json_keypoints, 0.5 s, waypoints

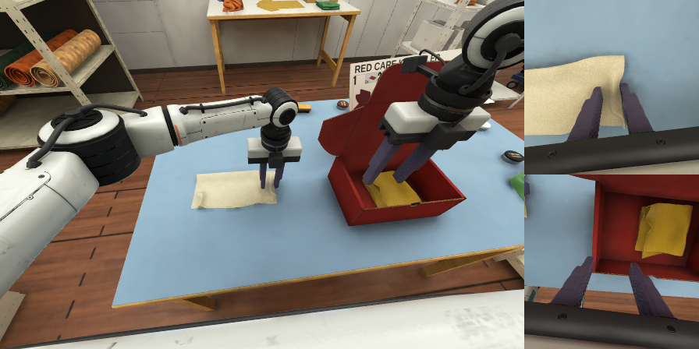R 369 -295 161, 0 0 -100, -3 -100 0, 58. L 482 -64 13, 0 4 -100, 0 -100 -4, 30. Base. Head -6 52. Camera 145 -8 488, 62 -6 -78, -10 -100 0
{"right": {"points": [369.4, -295.3, 281.4, 370.5, -256.5, 161.4, 368.1, -334.1, 161.4]}, "left": {"points": [481.1, -68.6, 133.2, 481.5, -88.9, 12.3, 481.7, -38.8, 14.3]}, "base": [0.0, 0.0, 0.000], "head": [-0.099, 0.902]}

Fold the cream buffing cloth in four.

{"right": {"points": [369.8, -295.3, 281.5, 370.9, -256.4, 161.5, 368.5, -334.0, 161.5]}, "left": {"points": [481.7, -61.8, 129.4, 481.3, -78.9, 8.7, 481.6, -36.3, 10.2]}, "base": [-0.1, 0.0, 0.000]}
